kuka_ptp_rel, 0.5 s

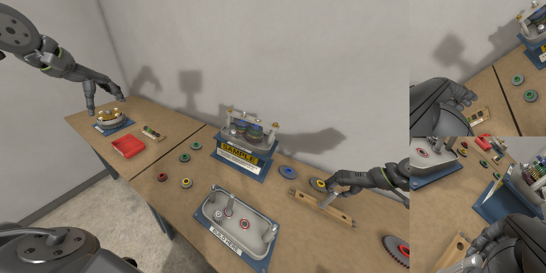R joints 91 58 -103 77 128 -61 -69, 549 -293 111, 0 0 -100, 25 97 0, 10, tips 13 27 104, 20 50 105, 5 50 105, -8 34 52, -18 33 47. L joints 40 124 -18 112 119 -67 10, 364 437 395, 0 0 -100, -100 0 0, 81, tips 13 10 103, 18 -89 104, 3 -90 105, -11 -90 102, -24 -88 86. Torso joints 766. Base. Camera 132 34 569, 73 31 -62, 39 -92 0

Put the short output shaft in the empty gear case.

R: PTP_REL {A1 4.44, A2 1.78, A3 -0.78, A4 6.46, A5 -1.33, A6 -0.28, A7 5.24}
R: GRIP(0.0)
R: SET_thumb({thumb_x 0.3, thumb_y 3.2, thumb_z -1.4})
R: SET_index({index_x -1.0, index_y -3.1, index_z -1.4})
R: SET_middle({middle_x -0.4, middle_y -0.9, middle_z -0.2})
R: SET_ring({ring_x 0.2, ring_y -0.2, ring_z -3.1})
R: SET_little({little_x -0.1, little_y 0.1, little_z -2.8})
L: PTP_REL {A1 0.69, A2 -0.01, A3 -0.97, A4 0.57, A5 -0.28, A6 0.42, A7 0.05}
SET_torso({t1 3.5})
